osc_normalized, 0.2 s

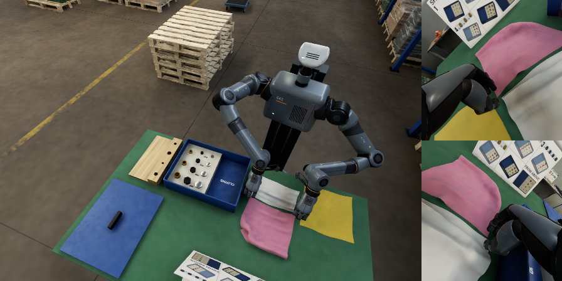R 506 7 881, -10 -1 -100, 99 7 -10, 21, tips 17 28 123, 25 65 124, 6 66 124, -14 63 121. L 484 244 881, -10 -1 -99, -99 -6 10, 19, tips 17 -30 123, 25 -65 124, 6 -66 124, -14 -63 121. Base. Camera 1149 79 1985, -58 -31 -76, -51 86 3

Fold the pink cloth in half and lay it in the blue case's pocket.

[0.137, 0.043, 0.010, 0.000, 0.000, 0.000, 0.63, -0.001, -0.004, 0.001, -0.001, 0.002, 0.001, 0.000, -0.010, -0.002, 0.001, 0.025, 0.000, 0.147, -0.018, 0.009, 0.000, 0.000, 0.000, 0.57, 0.000, -0.001, -0.005, 0.000, -0.006, -0.004, 0.000, 0.001, -0.006, 0.000, -0.004, 0.000, 0.000, 0.000, 0.000]
